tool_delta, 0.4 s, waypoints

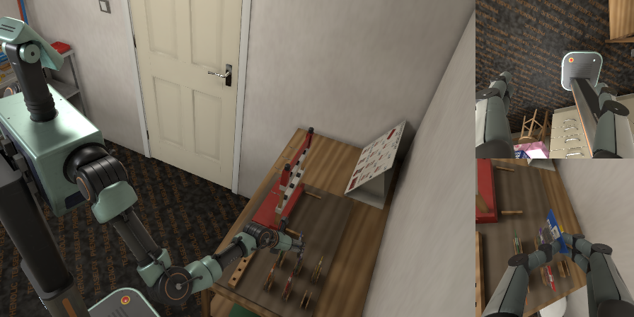R 263 1090 780, 67 66 34, 69 -38 -62, 0, tips 0 1 141, 12 16 146, -12 16 147. L -529 1143 1123, -3 100 3, 67 4 -74, 126, tips 0 75 145, 12 -74 147, -12 -74 147. Base. Camera 1329, 3 66 75, 100 -5 0

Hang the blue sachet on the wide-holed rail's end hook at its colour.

R562355495505508519501t500504498i500494498m500497499 B500500500
